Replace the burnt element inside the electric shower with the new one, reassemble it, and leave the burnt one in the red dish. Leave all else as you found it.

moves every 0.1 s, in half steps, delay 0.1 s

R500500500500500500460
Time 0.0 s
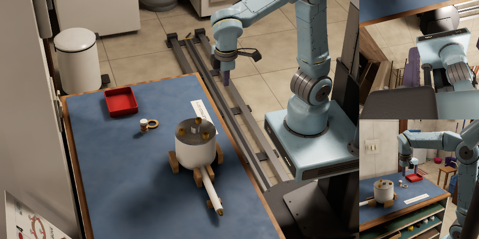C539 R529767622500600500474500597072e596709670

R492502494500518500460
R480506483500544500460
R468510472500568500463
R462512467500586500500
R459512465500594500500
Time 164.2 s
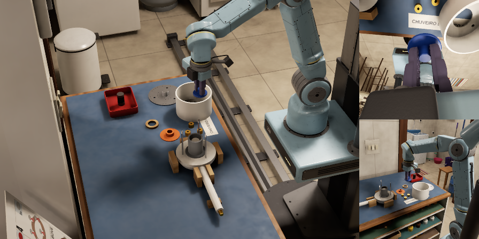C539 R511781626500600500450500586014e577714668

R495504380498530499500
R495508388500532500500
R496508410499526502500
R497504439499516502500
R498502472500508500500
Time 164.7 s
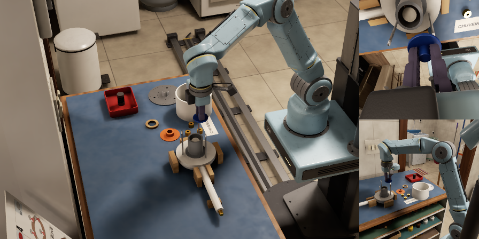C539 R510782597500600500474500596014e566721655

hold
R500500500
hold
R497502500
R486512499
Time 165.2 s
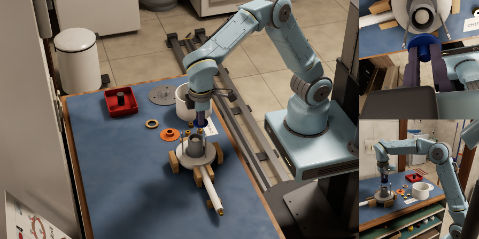C539 R509783595500600500476500597014e565721654

R474524498
R480536498
R491544499
R500538500
R500530500
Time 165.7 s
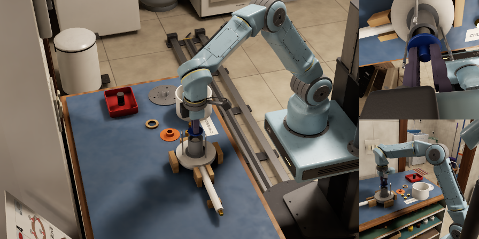C539 R506792595500600500476500597014e561724653

R500524500
R500520500
R500512500
hold
hold
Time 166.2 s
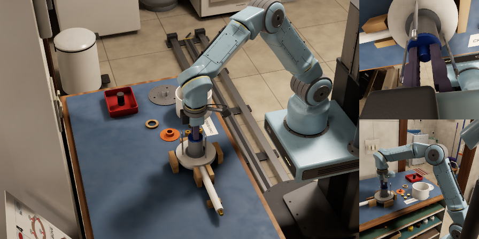C539 R506796595500600500476500597014e560725652

hold
R500500500500500500510
hold
hold
hold
R501490498
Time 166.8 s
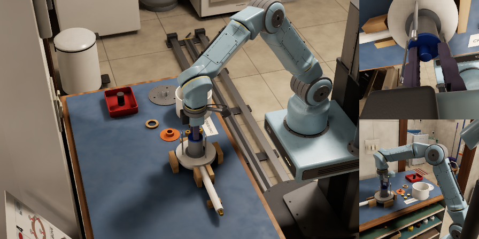C539 R506796595500600500476500597024e560725652

R502472494
R502452501
R500438517
R498446548
R496472584
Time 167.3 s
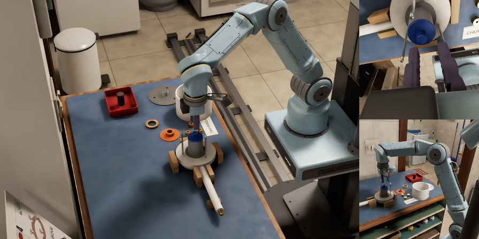C539 R506784599500600500476500597024e564722655

R493496609
R492502617
R492504613500498500500
R492512613
R492522613500496500500
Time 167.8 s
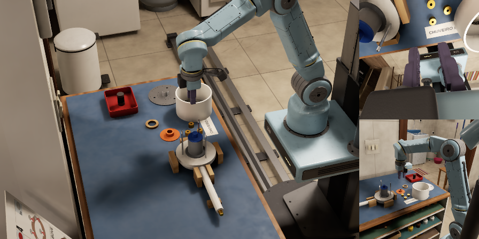C539 R504784629500600500475500597024e573715669

R495530610500492500500
R494534607500490500500
R493536609500490500500
R493536606502490501500
R493534599502492501500
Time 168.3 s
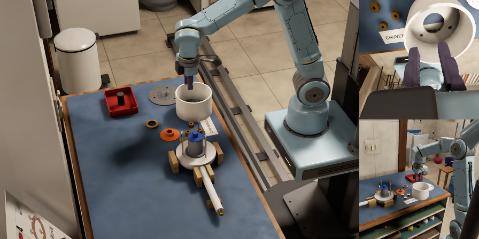C539 R502794659500600499467501594024e577713678

R494528580500494500500
R497522562501494498500
R499512536
R499504514
hold
